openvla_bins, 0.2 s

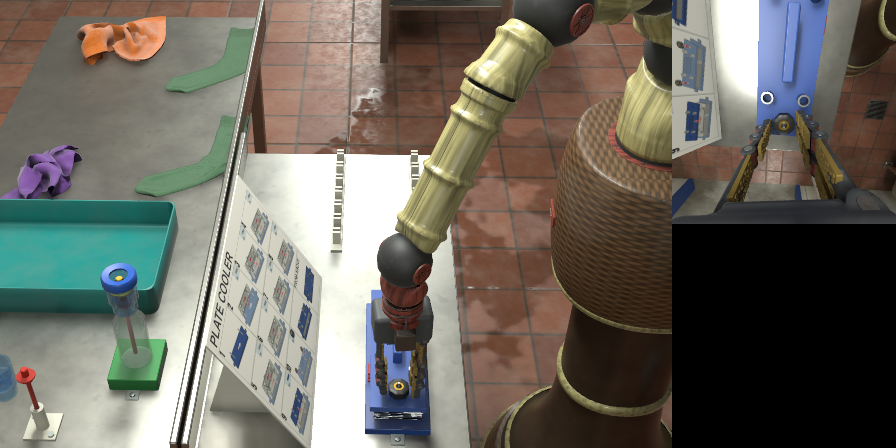R 105 263 1560, 1 76 65, 100 -7 6, 39. Base. Camera 2160, -1 -76 -65

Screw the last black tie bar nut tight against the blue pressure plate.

128 130 129 128 125 125 42 128 128 128
